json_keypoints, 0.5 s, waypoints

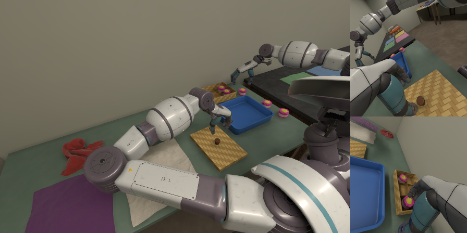R 844 -378 142, 2 -1 -100, 56 83 0, 84, tips 21 6 153, 30 110 154, 6 110 154. L 531 49 142, 0 0 -100, -4 100 0, 62, tips 21 -17 153, 30 -99 155, 6 -99 155. Base. Camera 47 497 773, 70 -29 -65, -42 -90 -5
{"right": {"points": [842.4, -376.5, 261.7, 815.0, -420.6, 141.8, 873.5, -335.0, 141.8], "thumb": [21.1, 5.9, 153.2], "index": [29.5, 109.5, 154.4], "middle": [5.5, 110.5, 154.1]}, "left": {"points": [531.8, 49.7, 262.2, 529.6, 90.2, 142.1, 533.0, 8.3, 142.3], "thumb": [21.4, -16.8, 153.1], "index": [29.9, -98.9, 154.8], "middle": [5.9, -99.5, 154.9]}, "base": [0.0, 0.0, 0.000]}

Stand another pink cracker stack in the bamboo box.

{"right": {"points": [666.3, -450.1, 261.5, 635.1, -492.2, 141.7, 698.7, -409.8, 141.4], "thumb": [21.2, 5.7, 153.2], "index": [29.5, 109.0, 154.4], "middle": [5.6, 110.7, 154.1]}, "left": {"points": [531.6, 49.2, 262.3, 529.5, 90.1, 142.3, 532.9, 7.9, 142.4], "thumb": [21.3, -16.8, 153.1], "index": [29.9, -99.1, 154.8]}, "base": [0.1, -0.1, 0.000]}
